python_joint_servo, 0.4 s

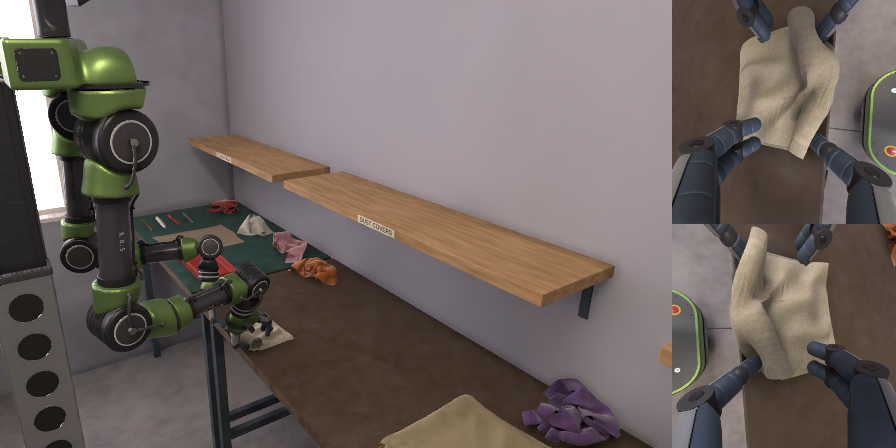R joints -14 -13 105 18 -101 5, 407 -73 812, 45 34 -83, 88 -1 47, 48, tips 0 -33 145, 12 33 147, -12 33 147. L joints -17 -12 104 19 -99 8, 407 53 813, 45 -35 -82, -88 0 -48, 49, tips 0 33 145, 12 -33 147, -12 -33 147. Torso joints 688. Base. Camera -125 -1279 1607, 52 78 -33, 83 -56 0
right.servo_j([-0.240, -0.224, 1.829, 0.323, -1.757, 0.083])
right.gripper.move(0.048)
right.move_thumb(0.000, -0.033, 0.145)
right.move_index(0.012, 0.033, 0.147)
right.move_middle(-0.012, 0.033, 0.147)
left.servo_j([-0.304, -0.211, 1.818, 0.331, -1.735, 0.141])
left.gripper.move(0.049)
left.move_thumb(0.000, 0.033, 0.145)
left.move_index(0.012, -0.033, 0.147)
left.move_middle(-0.012, -0.033, 0.147)
torso.move(0.688)
base.move(0.000, 0.000, 0.000)

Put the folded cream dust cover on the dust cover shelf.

right.servo_j([-0.209, -0.126, 1.734, 0.373, -1.917, 0.111])
right.gripper.move(0.054)
right.move_thumb(0.000, -0.039, 0.146)
left.servo_j([-0.270, -0.115, 1.727, 0.385, -1.894, 0.165])
left.gripper.move(0.050)
left.move_thumb(0.000, 0.034, 0.146)
left.move_index(0.012, -0.033, 0.146)
